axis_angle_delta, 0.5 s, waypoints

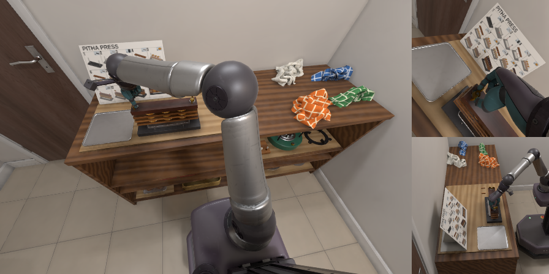R 574 364 170, 0 0 -100, 93 35 0, 9, tips 13 30 124, 16 64 125, 6 44 73, -10 40 65, -21 39 58. Base. Camera 16 142 600, 60 -11 -80, -17 -98 0

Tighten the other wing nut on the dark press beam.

position: 0.1 0.0 0.1; rotation: 0.00 -0.01 -1.00 22.3; gripper: 0.0; thumb: 0.2 0.9 -0.2; index: 0.0 -0.6 -0.1; middle: 0.0 0.0 -0.6; ring: 0.0 0.0 -0.6; little: 0.0 0.0 -0.4
base: 0.0 0.0 0.0
